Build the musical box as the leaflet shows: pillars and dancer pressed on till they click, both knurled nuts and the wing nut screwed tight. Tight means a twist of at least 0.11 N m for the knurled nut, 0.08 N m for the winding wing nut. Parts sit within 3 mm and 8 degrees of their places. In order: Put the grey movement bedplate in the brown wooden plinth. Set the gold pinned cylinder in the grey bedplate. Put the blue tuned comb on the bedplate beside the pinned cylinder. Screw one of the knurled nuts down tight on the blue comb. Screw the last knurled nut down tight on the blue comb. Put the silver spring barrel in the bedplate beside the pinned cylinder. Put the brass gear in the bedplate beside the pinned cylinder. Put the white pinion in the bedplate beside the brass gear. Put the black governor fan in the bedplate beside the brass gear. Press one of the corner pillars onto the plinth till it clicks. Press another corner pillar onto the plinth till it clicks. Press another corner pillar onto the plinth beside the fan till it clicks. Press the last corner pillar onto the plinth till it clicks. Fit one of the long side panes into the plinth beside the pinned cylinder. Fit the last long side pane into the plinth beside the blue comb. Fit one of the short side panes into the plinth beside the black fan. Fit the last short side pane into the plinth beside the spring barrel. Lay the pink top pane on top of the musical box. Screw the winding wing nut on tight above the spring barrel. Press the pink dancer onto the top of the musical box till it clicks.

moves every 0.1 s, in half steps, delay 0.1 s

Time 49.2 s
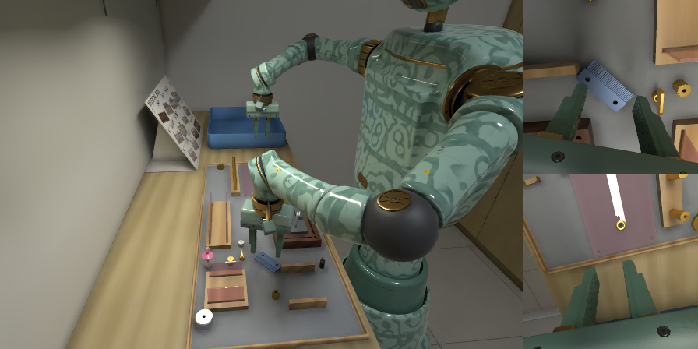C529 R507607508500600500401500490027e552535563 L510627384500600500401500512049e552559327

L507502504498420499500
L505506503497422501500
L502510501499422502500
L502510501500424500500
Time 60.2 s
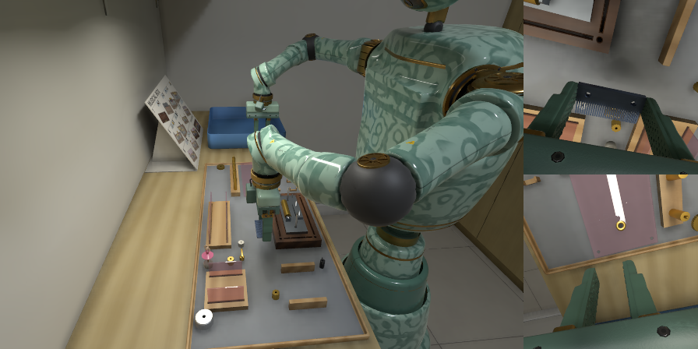C529 R507607508500600500401500490027e552535563 L510615394500600500512500401067e544549332

L555474579
L561494588500500500500
L562498591
L563502589
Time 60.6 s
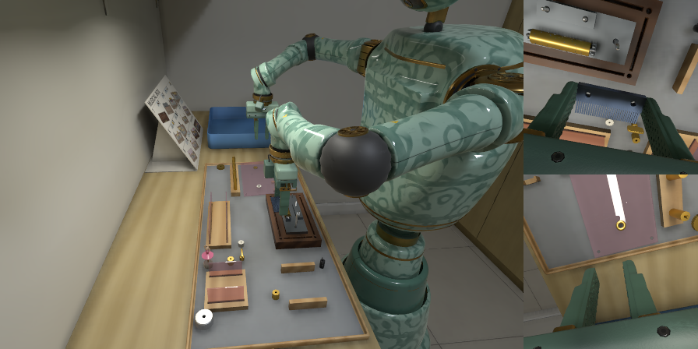C529 R507607508500600500401500490027e552535563 L521610411500600499512499401067e538544340

L558508580e477512569
L542526559
L527544536
L513546515
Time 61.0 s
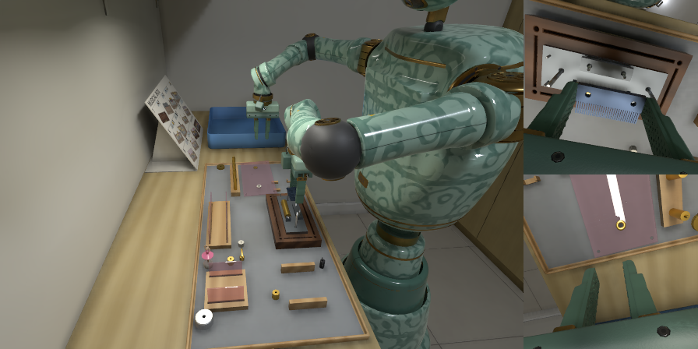C529 R507607509500600500401500490027e552535562 L532614426500600499512499401067e533546355

L504534504
L502516501
hold
hold
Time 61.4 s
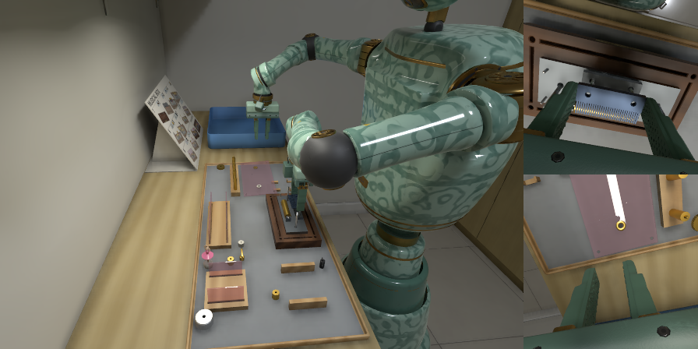C529 R507607508500600500401500490027e552535562 L533620428500600500512500401067e533551357

L501500498
L503502499
L504504500
L504506500
L503508499
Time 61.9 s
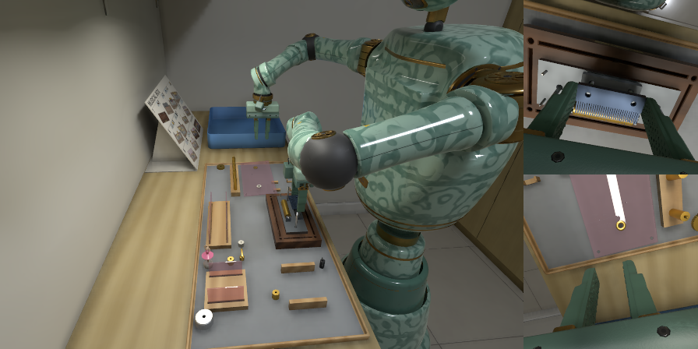C529 R507607508500600500401500490027e552535562 L533621428500600500512500401067e533552357

L501510498
L500510500
L500510500
L500510500
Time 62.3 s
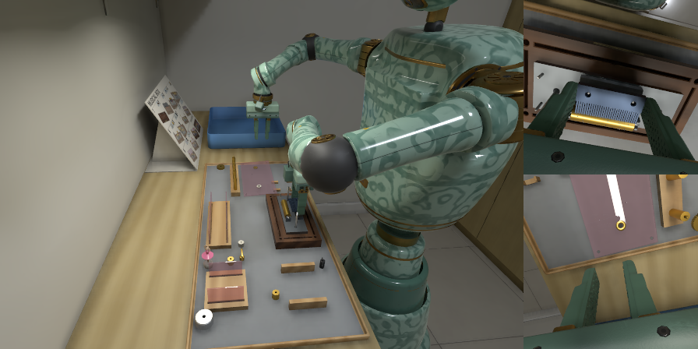C529 R507607508500600500401500490027e552535562 L533624428500600500512500401067e534554357

L500510500
L502510501
L503510499
L501510498
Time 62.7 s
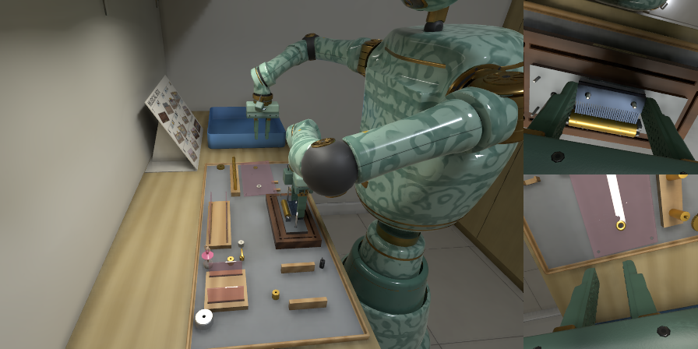C529 R507607508500600500401500490027e552535562 L533626428500600500512500401067e534555358

hold
hold
hold
L500500500
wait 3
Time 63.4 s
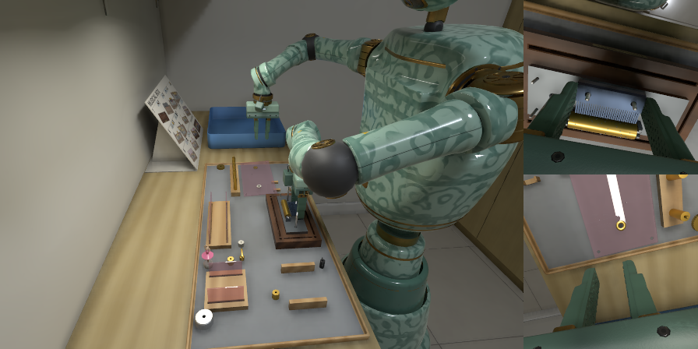C529 R507607508500600500401500490027e552535562 L533627428500600500512500401067e534556357

L500500500500500500510
hold
hold
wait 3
L503480499
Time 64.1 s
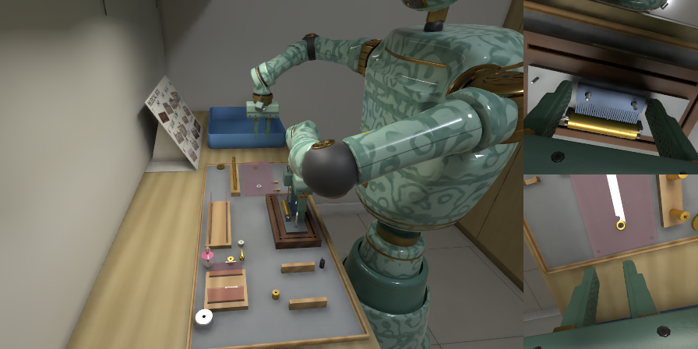C529 R507607508500600500401500490027e552535562 L533627428500600500512500401077e534556358

L501458498
L496434489
L494422472
L486444439
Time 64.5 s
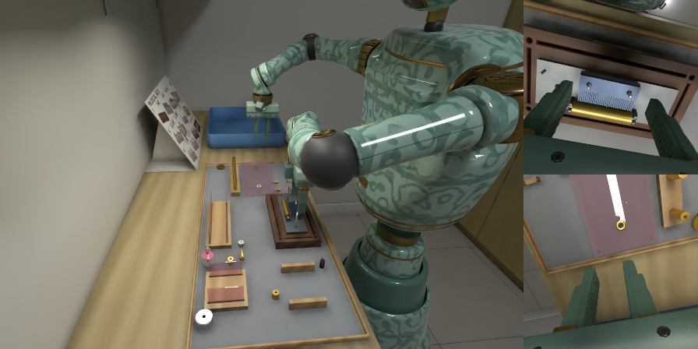C529 R507607508500600500401500490027e552535562 L533619427500600500512500401077e533550356

L477474408500500500460
L472492395500500500460e544500403
L474498391500500500460
L474500391498500499485
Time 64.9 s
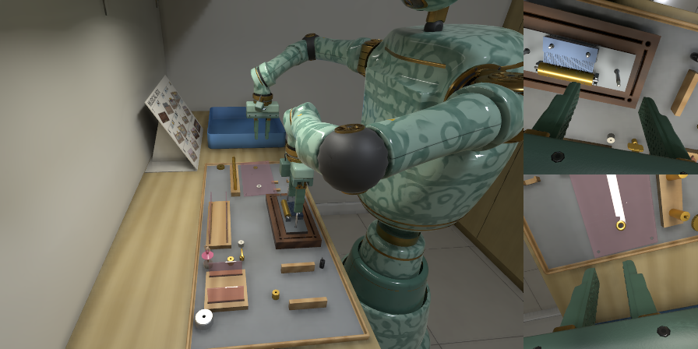C529 R507607508500600500401500490027e552535562 L528611409500600501512501401047e539544339

L471500392
L471500392
L474500391500500500500
L474500391
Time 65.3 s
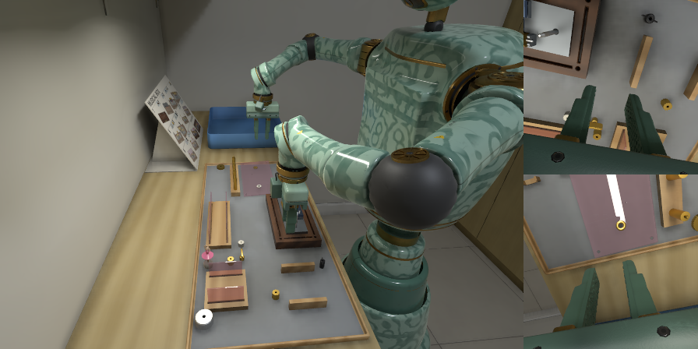C529 R507607508500600499401500490027e552535562 L522611386500600500512500401032e552543321

L476506396
L479534416
L486562439
L492574467
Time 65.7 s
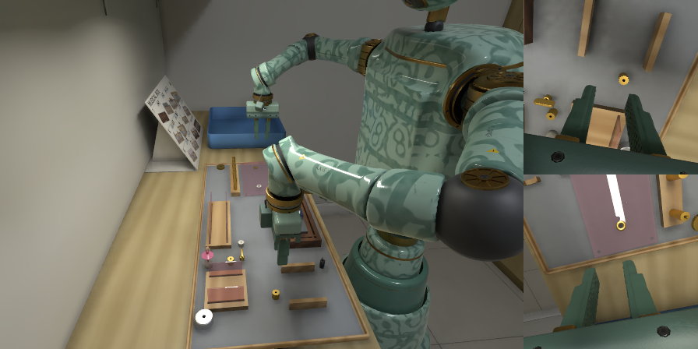C529 R507607508500600500401500490027e552535562 L517614365500600501512501401032e564544311

L498570490
L501556503
L503538504
L502518501
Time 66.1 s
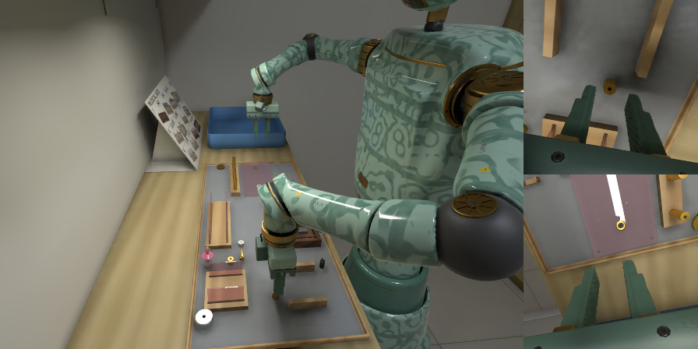C529 R507607508500600500401500490027e552535562 L516628360500600500512500401032e565551312

L502506501
hold
hold
L499508502
